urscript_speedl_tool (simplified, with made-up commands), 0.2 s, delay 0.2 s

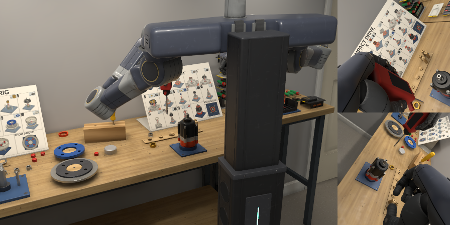R 255 437 1586, 1 100 -1, -94 1 -34, 7, tips 18 31 106, 18 63 108, 6 44 74, -10 40 66, -21 39 59. L -18 417 1460, 2 100 6, -19 6 -98, 35, tips 16 -20 124, 22 -70 125, 4 -70 125, -12 -67 121, -28 -66 109. Base. Camera 743, -1 36 93, 100 2 0

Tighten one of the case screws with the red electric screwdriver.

right: speedl(in_tool([0.000, -0.003, 0.001, 0.00, 0.00, 0.00]), a=5)
right: rq_move(236)
right: set_thumb([0.000, 0.000, 0.000])
right: set_index([0.000, 0.000, 0.000])
right: set_middle([0.000, 0.000, 0.000])
right: set_ring([0.000, 0.000, 0.000])
right: set_little([0.000, 0.000, 0.000])
left: speedl(in_tool([0.123, -0.025, 0.100, 0.01, 0.00, 0.14]), a=5)
left: rq_move(200)
left: set_thumb([0.000, 0.000, 0.000])
left: set_index([0.000, 0.000, 0.000])
left: set_middle([0.000, 0.000, 0.000])
left: set_ring([0.000, 0.000, 0.000])
left: set_little([0.000, 0.000, 0.000])
set_base([0.000, 0.000, 0.00])
